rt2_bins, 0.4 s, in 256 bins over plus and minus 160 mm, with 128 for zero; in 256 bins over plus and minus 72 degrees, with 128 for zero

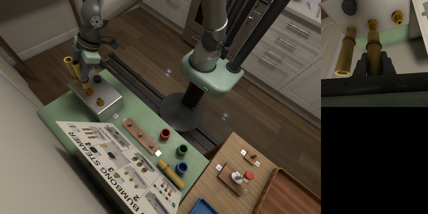R 631 -217 217, 44 -11 -89, 23 97 0, 28. Camera 759 230 713, -42 -26 -87, -68 73 11

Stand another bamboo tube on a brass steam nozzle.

0 129 128 107 128 128 128 213
